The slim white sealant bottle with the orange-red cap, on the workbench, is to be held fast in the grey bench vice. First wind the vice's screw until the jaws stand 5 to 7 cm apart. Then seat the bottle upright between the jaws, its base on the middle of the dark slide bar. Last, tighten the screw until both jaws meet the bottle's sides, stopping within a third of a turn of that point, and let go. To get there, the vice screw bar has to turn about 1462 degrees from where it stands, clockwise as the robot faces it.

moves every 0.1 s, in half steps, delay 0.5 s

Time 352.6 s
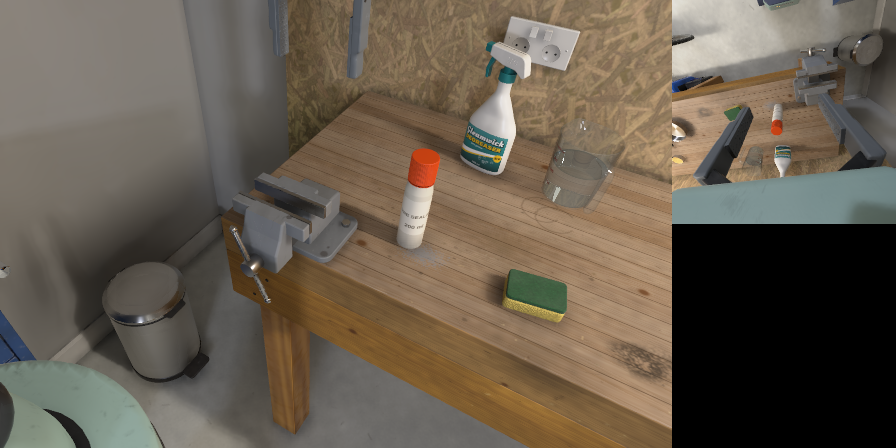C543 R497556371500600500414500551080e437478300

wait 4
Re506500495
hold
hold
R495526511500496490460
R487556523499490480460
R480586530497486469460
R474600528499482463500
R464606524498480460460e495500507
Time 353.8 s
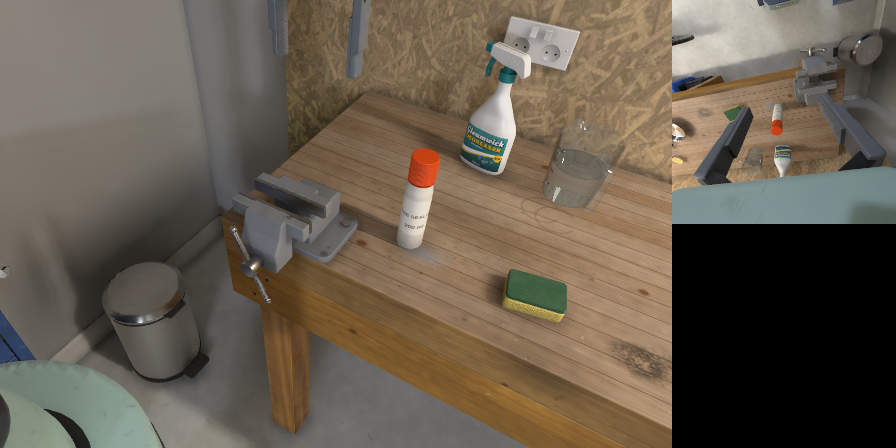C543 R497556371500600500414500551080e438479299

R458604519499480458460e497502512
R455600513499480458469
R452596511499480458500
R449590504499480458500
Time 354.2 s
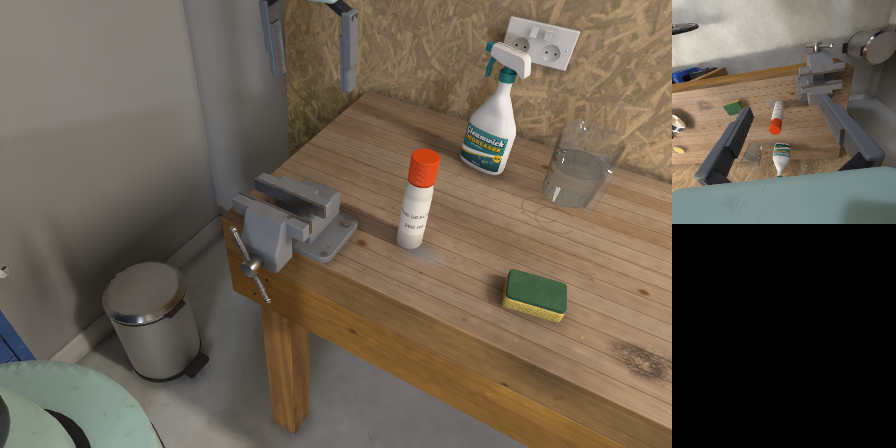C543 R495567375513599499412512546059e437479301

R450586502498482460500
R451580501497482459500
R451576501497482459500
R451570501499480458500
